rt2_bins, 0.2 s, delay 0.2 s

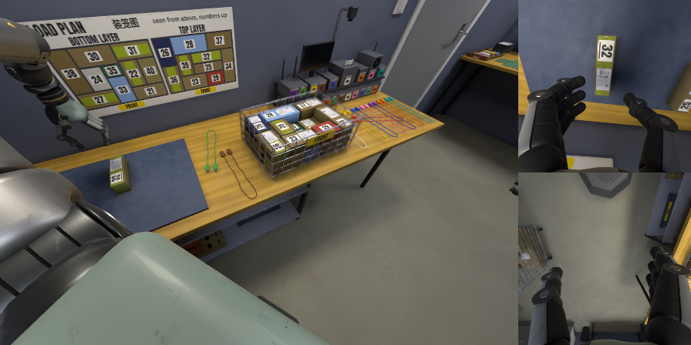R 437 -304 396, 0 0 -100, 48 88 0, 126, tips 0 -75 145, 23 74 147, 0 74 147, -23 74 147. L 283 784 206, 0 0 -100, -85 53 0, 57, tips 0 38 145, 23 -37 147, 0 -37 147, -23 -37 147. Base. Head 29 49. Camera 120 40 615, 58 32 -75, 48 -88 0

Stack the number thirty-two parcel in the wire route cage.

0 128 128 128 128 128 128 0 128 128 128 128 128 128 128 128 128 128 128 128 128 127 118 128 128 128 138 128 128 128 128 128 128 128 128 128 128 128 128 128 128 128 128 128
